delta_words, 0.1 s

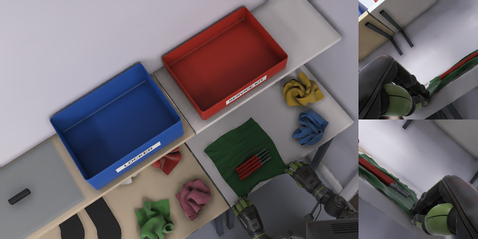R 238 1926 539, -46 70 55, -46 -72 52, 0, tips 13 44 124, 22 53 126, 3 56 126, -12 52 121, -28 49 109. L 59 1923 427, -36 55 75, 24 84 -50, 0, tips 15 -41 125, 24 -50 126, 4 -51 126, -13 -47 121, -27 -49 109. Base. Camera 1932, -9 92 37, 100 10 0

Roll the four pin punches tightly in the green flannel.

R up 2 away 3 tipnear 1 open 1t503508497i499492497m501493498l500501500 L left 1 up 3 away 2 tipnear 2t502476491i496513495m500507496r500500500l500500500 B500500500
